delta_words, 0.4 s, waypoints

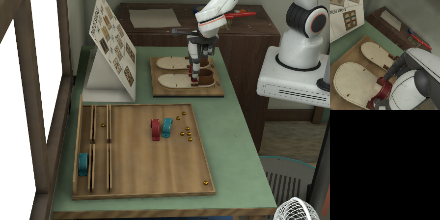R 143 848 1610, 1 100 1, -8 -1 100, 31, tips 22 31 176, 21 104 178, 9 64 92, -14 59 82, -31 59 74. Base. Camera 923, 2 54 84, 100 -4 0

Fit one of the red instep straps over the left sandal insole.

R down 5 tipaway 0 close 15t500506499i501494499m500500500r500500500l501499500 B500500500
